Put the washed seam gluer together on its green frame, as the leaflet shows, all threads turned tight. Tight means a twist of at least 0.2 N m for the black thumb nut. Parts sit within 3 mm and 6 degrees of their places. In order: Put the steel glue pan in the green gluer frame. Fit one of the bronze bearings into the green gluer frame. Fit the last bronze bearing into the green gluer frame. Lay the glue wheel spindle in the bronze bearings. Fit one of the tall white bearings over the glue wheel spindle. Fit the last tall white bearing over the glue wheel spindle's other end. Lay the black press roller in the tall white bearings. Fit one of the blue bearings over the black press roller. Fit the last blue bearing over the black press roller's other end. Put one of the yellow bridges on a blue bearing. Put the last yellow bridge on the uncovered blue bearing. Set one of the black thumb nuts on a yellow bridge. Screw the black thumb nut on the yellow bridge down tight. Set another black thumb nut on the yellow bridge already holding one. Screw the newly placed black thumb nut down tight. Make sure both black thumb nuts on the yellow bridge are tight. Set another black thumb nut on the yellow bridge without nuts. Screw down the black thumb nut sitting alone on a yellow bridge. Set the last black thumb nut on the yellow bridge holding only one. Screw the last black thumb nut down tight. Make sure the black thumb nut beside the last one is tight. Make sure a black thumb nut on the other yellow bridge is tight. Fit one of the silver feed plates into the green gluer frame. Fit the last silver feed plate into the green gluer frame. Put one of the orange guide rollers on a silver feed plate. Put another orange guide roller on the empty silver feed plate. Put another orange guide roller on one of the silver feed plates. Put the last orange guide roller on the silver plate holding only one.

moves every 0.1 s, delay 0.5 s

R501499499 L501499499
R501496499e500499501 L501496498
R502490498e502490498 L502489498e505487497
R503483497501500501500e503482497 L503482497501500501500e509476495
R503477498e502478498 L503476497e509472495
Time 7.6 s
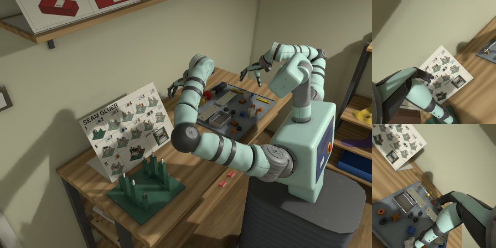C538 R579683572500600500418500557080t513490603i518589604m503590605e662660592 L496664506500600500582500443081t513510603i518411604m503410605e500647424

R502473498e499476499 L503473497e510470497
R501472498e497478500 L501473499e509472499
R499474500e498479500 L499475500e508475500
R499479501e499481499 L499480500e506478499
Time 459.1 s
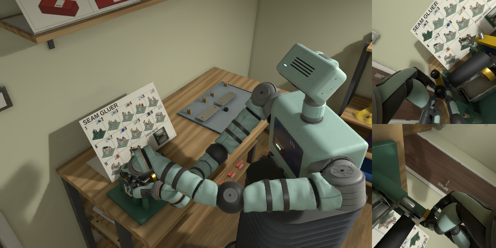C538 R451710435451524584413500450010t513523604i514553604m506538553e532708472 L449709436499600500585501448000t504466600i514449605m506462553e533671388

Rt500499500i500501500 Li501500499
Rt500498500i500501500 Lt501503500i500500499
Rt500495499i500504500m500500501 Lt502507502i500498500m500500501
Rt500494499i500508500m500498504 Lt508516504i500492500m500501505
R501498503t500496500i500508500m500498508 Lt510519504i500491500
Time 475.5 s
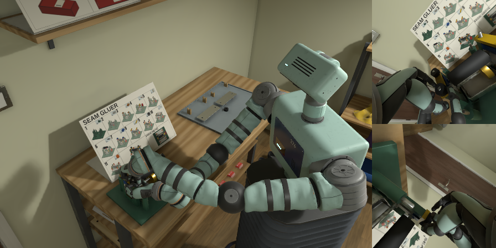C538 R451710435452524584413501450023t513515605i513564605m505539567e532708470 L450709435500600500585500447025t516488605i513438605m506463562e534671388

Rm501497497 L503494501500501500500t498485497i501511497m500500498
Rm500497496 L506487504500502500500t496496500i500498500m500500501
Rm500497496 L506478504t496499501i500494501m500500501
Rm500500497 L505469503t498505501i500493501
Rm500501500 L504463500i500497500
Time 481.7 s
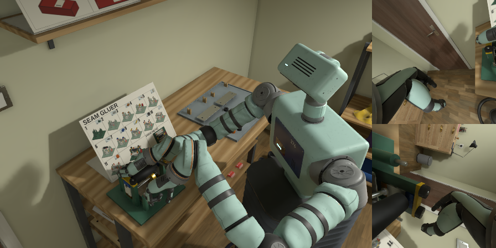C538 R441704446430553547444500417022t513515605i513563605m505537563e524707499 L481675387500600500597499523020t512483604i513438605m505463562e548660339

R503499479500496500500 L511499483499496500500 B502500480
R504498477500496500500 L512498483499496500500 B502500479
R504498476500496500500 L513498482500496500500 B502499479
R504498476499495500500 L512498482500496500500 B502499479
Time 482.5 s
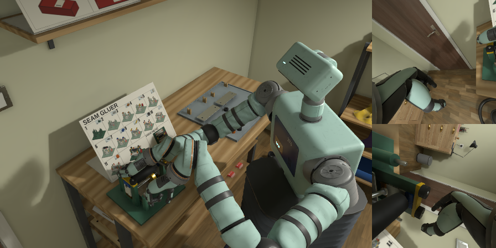C538 R441704446430552548444500417022t513515605i513563605m505537563e526704498 L481675386500600500597500523020t512483604i513438605m505463562e544659335

R503498489 L506498492500498500500 B501500489
R503498494 L505498495 B501499493
R501498498499499500500 B500499497
L501498501
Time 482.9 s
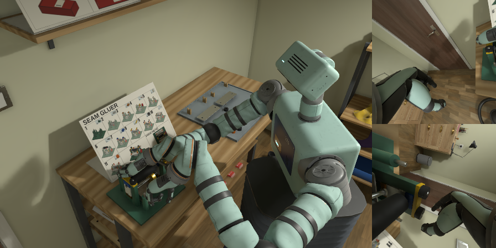C538 R441704445429553547444500417022t513515605i513563605m505537563e527702498 L481675386500600500597500523020t512483604i513438605m505463562e542658333

hold
L502498500500499500500
hold
hold
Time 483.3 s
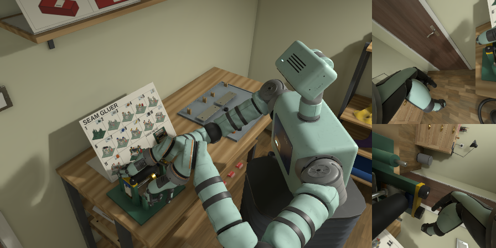C538 R441704446430553548444500417022t513515605i513563605m505537563e528702498 L481675387500600500597500523020t512483604i513438605m505463562e541657332

hold
hold
hold
hold
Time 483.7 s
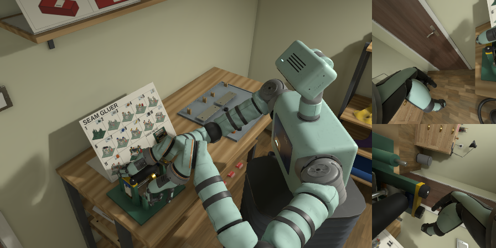C538 R441704446430553547444500417022t513515605i513563605m505537563e528702498 L481675387500600500597500523020t512483604i513438605m505463562e541657332

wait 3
R501504501
R501510502e499499505
R501510502e497497508
R501507502e497497506
R501506501
R501505501
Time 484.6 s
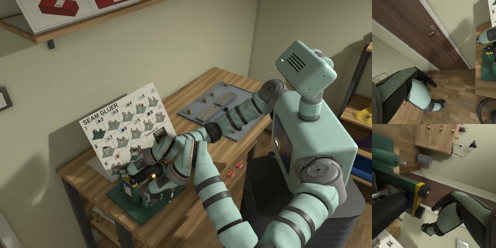C538 R441704446429553547444500417022t513515605i513563605m505537563e528702498 L481675387500600500597500523020t512483604i513438605m505463562e541657332

hold
hold
R501499501
hold
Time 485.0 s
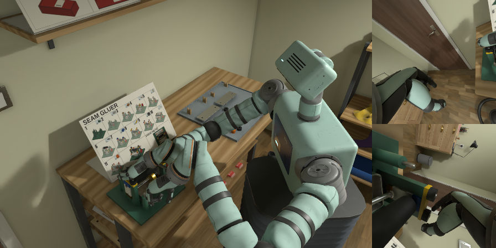C538 R441709446429553547444500417022t513515605i513563605m505537563e528702501 L481675387500600500597500523020t512483604i513438605m505463562e541657332

hold
hold
hold
hold
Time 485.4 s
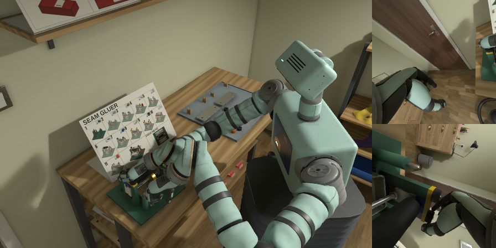C538 R441710446430553547444500417022t513515605i513563605m505537563e528702501 L481675387500600500597500523020t512483604i513438605m505463562e541657332

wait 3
L497498508500501500500
L492498515500502500500
L486498523500504500500
L482498531500505500500
R501498501 L477499538500506501500
L474499542499506501500
L473501544500507501500e476509544
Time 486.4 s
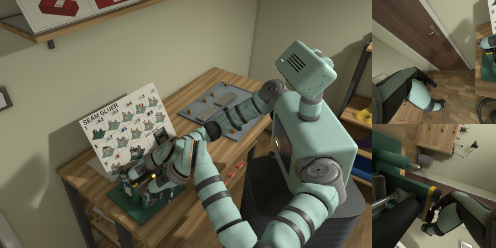C538 R441710446430553547444500417022t513515605i513563605m505537563e528702501 L480675389500600501597500522020t512483604i513438605m505463562e539657335

L473503545500507501500e479511546
L473505544500507501500
L473507544500507501500
L473508544500507501500
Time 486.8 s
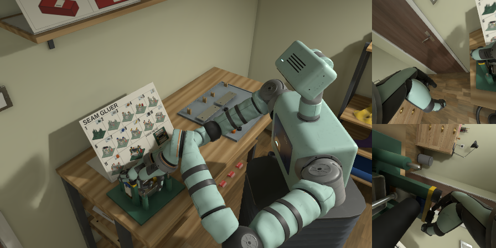C538 R441710446430553547444500417022t513515605i513563605m505537563e528702501 L470675402501600500599499515020t512483604i513438605m505463562e528658349

L473510542501507502500
L476512538501507502500
L480515533500506502500
L485518524500504502500
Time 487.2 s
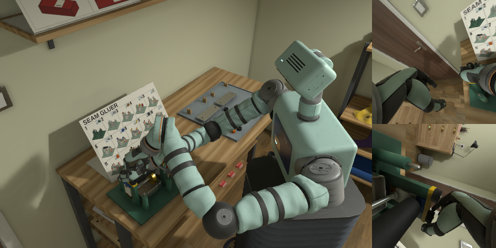C538 R441710446430553547444500417022t513515605i513563605m505537563e528702501 L459677419501600500600499506020t512483604i513438606m505463562e522661364

L490521516500503501500
L494524510
L497525505501501501500
L499525501
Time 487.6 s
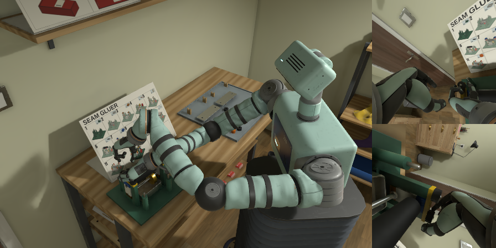C538 R441710446430553547444500417022t513515605i513563605m505537563e528702501 L445683440501600500600499494020t512483604i513438606m505463562e518660389

L501524500
L502519500
L502513499
L502506499
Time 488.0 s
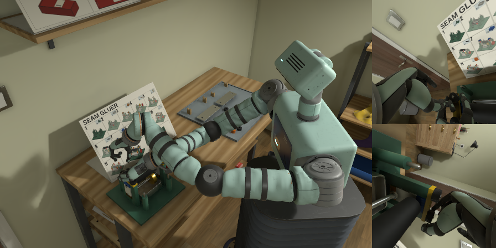C538 R441710446430553547444500417022t513515605i513563605m505537563e528702501 L441694446501600499600499490020t512483604i513438606m505463562e519663395

hold
hold
hold
Rm499500500
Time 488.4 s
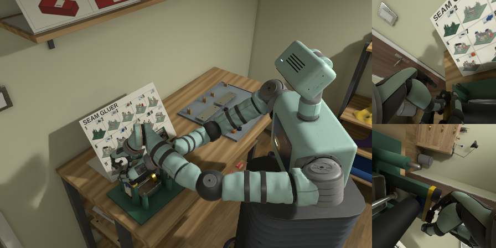C538 R441710446430553547444500417022t513515605i513563605m506537562e528702501 L440703447500600500599500490020t512483604i513438606m505463562e519668395

hold
L502498497
R501498499 Lt500501501
L502498498
hold
Rm500499501
Lt498500500
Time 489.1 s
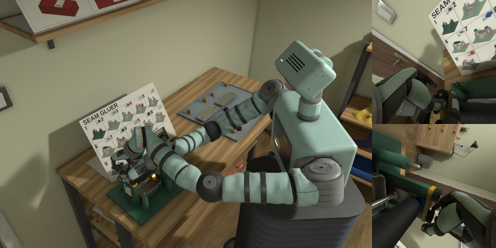C538 R441710446430553547444500417022t513515605i513563605m505537562e528702501 L440705447500600500599500490020t513483604i513438606m505463562e520669395

Rm501499500 L502500500
L502502500
L502503499t498500499
L502503499t498500499
L502504499
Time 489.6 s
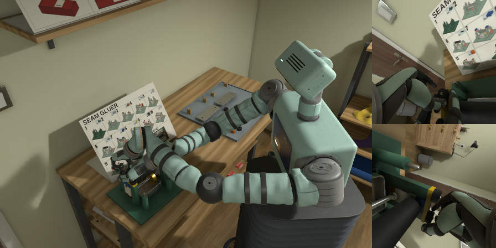C538 R441710446430553547444500417022t513515605i513563605m505537563e528702501 L440705446500600500600500490020t514484605i513438606m505463562e519669394

L502504500t497500500
L502504500t497500500
L502503499
Rm499499500 L501502499
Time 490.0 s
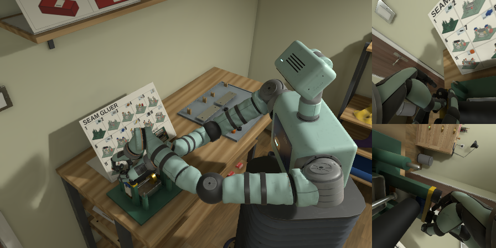C538 R441710446430553547444500417022t513515605i513563605m506537563e528702501 L440706446500600500599500490020t513483605i513438606m505463562e520669395

L501500499
hold
hold
Ri500499500m500500499 Li500499500
